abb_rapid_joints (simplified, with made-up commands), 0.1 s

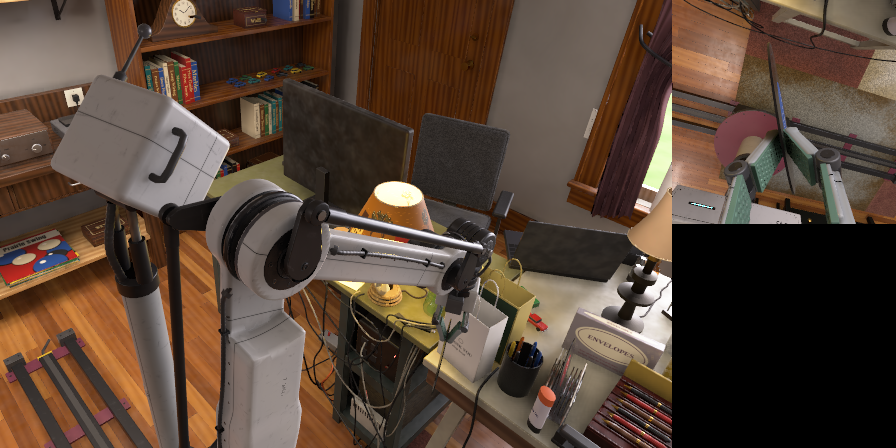R joints 0 5 121 0 90 -29, 523 -1 296, 0 -1 -100, 48 -88 1, 2. Torso joints 266. Base. Camera -201 -389 1096, 57 60 -56, 74 -67 5
MoveAbsJ [-0.1,5.1,120.9,-0.4,89.9,-28.7], v10, fine, tool0;
g_MoveTo 1.6;
Set_torso [265.6];
Set_base [0.0,0.0,0.0];

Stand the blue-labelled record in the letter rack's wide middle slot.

MoveAbsJ [-0.3,5.1,120.9,-0.7,89.9,-28.5], v400, fine, tool0;
g_MoveTo 0.3;
Set_base [1.1,-39.3,-3.2];
